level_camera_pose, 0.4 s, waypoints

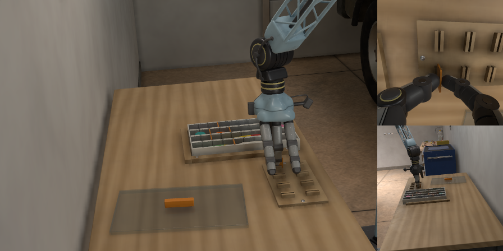R 179 678 1381, 0 100 -9, 5 -9 -99, 1, tips 0 -13 176, 30 122 159, 0 11 178, -30 125 157. Camera 723, -3 38 92, 100 7 0
R545669595500600491505491401001t500500500i500500500m500500500r500500500

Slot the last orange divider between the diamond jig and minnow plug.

R545665596500600491503491401001t500505498i500498501m500494498r500495505
